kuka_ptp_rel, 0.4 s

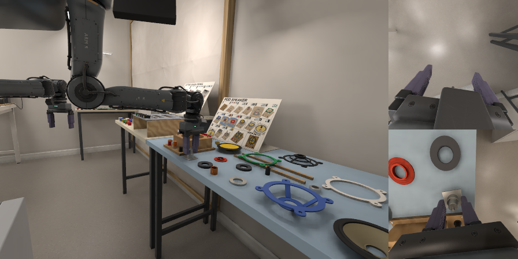R joints -4 -10 64 103 -16 -93 -88, 207 -530 836, 0 1 -100, -64 77 0, 36. L joints 0 1 -11 99 4 -99 7, 428 180 874, 0 0 -100, 0 -100 0, 94. Torso joints 554. Camera -510 -545 1055, 98 0 -18, 1 -100 4

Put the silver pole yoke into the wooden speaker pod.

R: GRIP(0.0)
